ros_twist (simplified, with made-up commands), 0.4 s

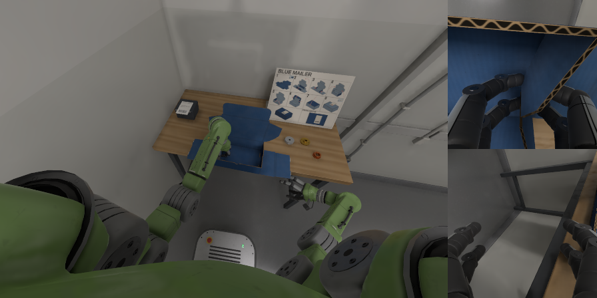R 426 -288 797, 38 72 -58, 27 51 82, 109, tips 18 -63 147, 18 62 147, -18 63 147, -18 -63 147. L 541 85 884, 17 -1 -98, 3 100 0, 0, tips 18 9 140, 18 -4 140, -18 -4 141, -18 10 143. Base. Head 8 56. Camera 97 12 1582, 56 8 -83, 14 -99 0

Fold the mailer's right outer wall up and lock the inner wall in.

right_twist: {linear: {x: 0.015, y: 0.016, z: 0.164}, angular: {x: 0.03, y: -0.01, z: 0.37}}
right_gripper: {position: 0.064}
right_thumb: {thumb_x: 0.000, thumb_y: 0.057, thumb_z: 0.003}
right_index: {index_x: 0.000, index_y: -0.081, index_z: 0.003}
right_middle: {middle_x: 0.000, middle_y: -0.083, middle_z: 0.003}
right_ring: {ring_x: 0.000, ring_y: 0.082, ring_z: 0.003}
left_twist: {linear: {x: 0.000, y: -0.001, z: 0.000}, angular: {x: 0.00, y: 0.00, z: 0.00}}
left_gripper: {position: 0.000}
left_thumb: {thumb_x: 0.000, thumb_y: 0.000, thumb_z: 0.000}
left_index: {index_x: 0.000, index_y: 0.000, index_z: 0.000}
left_middle: {middle_x: 0.000, middle_y: 0.000, middle_z: 0.000}
left_ring: {ring_x: 0.000, ring_y: 0.000, ring_z: 0.000}
cmd_vel: {linear: {x: 0.000, y: -0.001}, angular: {z: -0.002}}
head: {pan: 0.00, tilt: 0.00}
